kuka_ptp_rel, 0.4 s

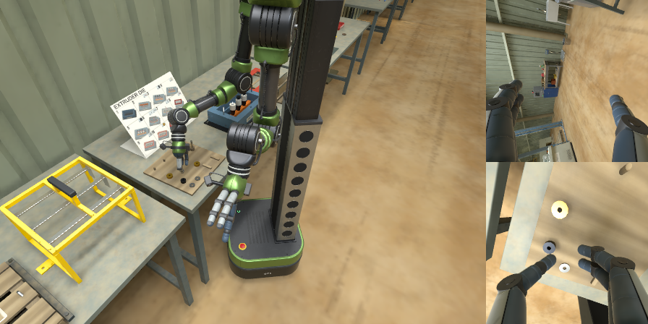R joints -37 6 81 31 -62 125, 425 99 931, -1 -1 -100, -12 -99 1, 32, tips 0 -25 145, 12 24 147, -12 24 146. L joints 68 -5 135 0 -100 0, 261 664 1246, 36 87 -34, -13 -32 -94, 126, tips 0 75 145, 12 -74 147, -12 -74 147. Torso joints 833. Base. Camera 252 1067 1846, -8 -73 -68, -100 10 1

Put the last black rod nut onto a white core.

R: PTP_REL {A1 -1.44, A2 3.56, A3 -7.16, A4 2.05, A5 1.49, A6 -4.80}
R: GRIP(31.7)
L: PTP_REL {A1 0.01, A2 -0.09, A3 0.15, A4 0.01, A5 -0.03, A6 0.00}
